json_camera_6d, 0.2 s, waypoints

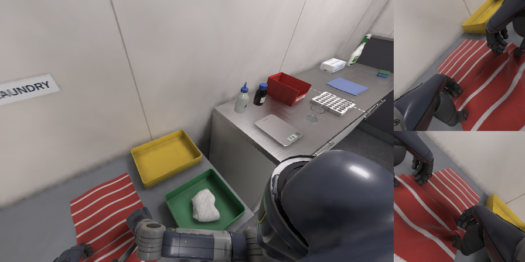R -215 375 605, -3 69 72, -71 -52 47, 25, tips 16 29 122, 21 67 124, 4 71 124, -12 70 122, -28 72 110. L -368 444 533, -2 68 73, 36 69 -63, 37, tips 14 -19 124, 21 -71 125, 4 -71 125, -13 -71 122, -28 -74 110. Base. Head -32 44. Camera 706, 0 -71 -70
{"right": {"position": [-0.215, 0.375, 0.605], "rotation": [-0.704, 0.496, -0.508, -0.709, -0.525, 0.471], "gripper": 0.025, "thumb": [0.016, 0.029, 0.122], "index": [0.021, 0.067, 0.124], "middle": [0.004, 0.071, 0.124], "ring": [-0.012, 0.070, 0.122], "little": [-0.028, 0.072, 0.110]}, "left": {"position": [-0.368, 0.444, 0.533], "rotation": [0.933, -0.250, 0.258, 0.359, 0.685, -0.634], "gripper": 0.037, "thumb": [0.014, -0.019, 0.124], "index": [0.021, -0.071, 0.125], "middle": [0.004, -0.071, 0.125], "ring": [-0.013, -0.071, 0.122], "little": [-0.028, -0.074, 0.110]}, "base": [0.000, 0.000, 0.000], "head": [-0.563, 0.774]}

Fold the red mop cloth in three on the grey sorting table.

{"right": {"position": [-0.217, 0.375, 0.607], "rotation": [-0.704, 0.496, -0.509, -0.709, -0.535, 0.460], "gripper": 0.026, "thumb": [0.015, 0.026, 0.124], "index": [0.021, 0.066, 0.125], "middle": [0.004, 0.068, 0.125], "ring": [-0.012, 0.067, 0.122], "little": [-0.027, 0.068, 0.110]}, "left": {"position": [-0.369, 0.444, 0.536], "rotation": [0.934, -0.253, 0.254, 0.358, 0.693, -0.626], "gripper": 0.028, "thumb": [0.015, -0.025, 0.124], "index": [0.021, -0.066, 0.125], "middle": [0.004, -0.066, 0.125], "ring": [-0.013, -0.066, 0.122], "little": [-0.028, -0.070, 0.110]}, "base": [0.000, 0.000, 0.000], "head": [-0.563, 0.774]}
